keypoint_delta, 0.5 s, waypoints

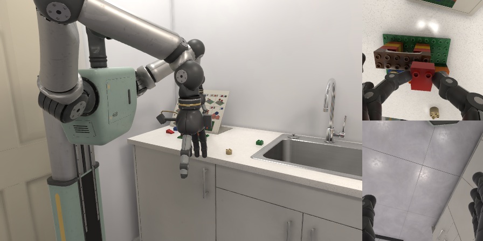R 18 269 694, 0 100 0, 27 0 96, 126, tips 0 -75 145, 23 74 147, 0 74 147, -23 74 147. L 94 341 1628, -4 100 1, 84 4 -54, 25, tips 0 21 144, 23 -81 144, 0 -21 146, -23 -77 145. Base. Camera 468, -1 22 98, 100 3 0

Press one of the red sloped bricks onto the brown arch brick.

R500500499499500501499500501 L498513504487500509512501493t500473487i500500500m500540477r500500500 B500500500
